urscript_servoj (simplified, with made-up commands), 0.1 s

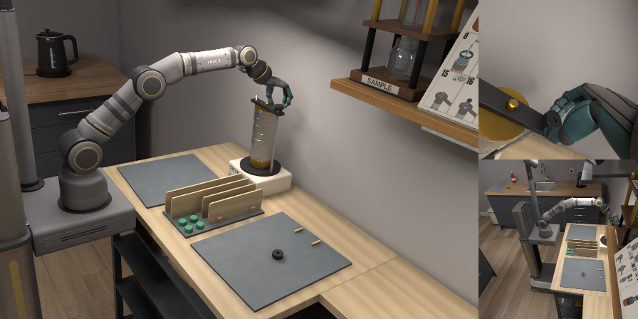R joints 1 41 -9 44 -6 49 16, 694 -71 1175, 17 -6 -98, 93 -31 18, 25, tips 11 20 104, 20 56 105, 5 57 105. Torso joints 579. Base. Camera -255 -1155 1663, 54 72 -44, 82 -56 8
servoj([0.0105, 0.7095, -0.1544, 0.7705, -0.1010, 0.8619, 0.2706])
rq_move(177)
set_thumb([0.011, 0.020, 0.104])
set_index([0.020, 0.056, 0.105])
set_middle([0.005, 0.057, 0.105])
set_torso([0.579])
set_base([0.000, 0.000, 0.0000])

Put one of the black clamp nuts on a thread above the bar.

servoj([-0.0630, 0.7648, -0.2535, 0.6889, -0.1728, 0.9435, 0.4740])
rq_move(225)
set_thumb([0.015, 0.040, 0.099])
set_index([0.018, 0.046, 0.102])
set_middle([0.005, 0.048, 0.102])
set_base([0.000, 0.000, -0.0001])
